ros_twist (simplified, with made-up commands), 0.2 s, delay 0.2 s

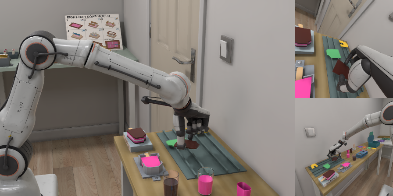R 658 47 934, 8 -3 -100, 63 77 3, 30, tips 23 31 157, 23 101 157, 9 64 89, -14 61 79, -31 59 73. Base. Camera 247 -1126 1538, 21 92 -33, 98 -22 0

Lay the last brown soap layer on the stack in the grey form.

twist: {linear: {x: -0.119, y: -0.032, z: -0.003}, angular: {x: 0.01, y: 0.02, z: -0.70}}
gripper: {position: 0.015}
thumb: {thumb_x: 0.000, thumb_y: 0.000, thumb_z: 0.000}
index: {index_x: 0.000, index_y: 0.000, index_z: 0.000}
middle: {middle_x: 0.000, middle_y: 0.000, middle_z: 0.000}
ring: {ring_x: 0.000, ring_y: 0.000, ring_z: 0.000}
little: {little_x: 0.000, little_y: 0.000, little_z: 0.000}
cmd_vel: {linear: {x: 0.000, y: 0.000}, angular: {z: 0.00}}
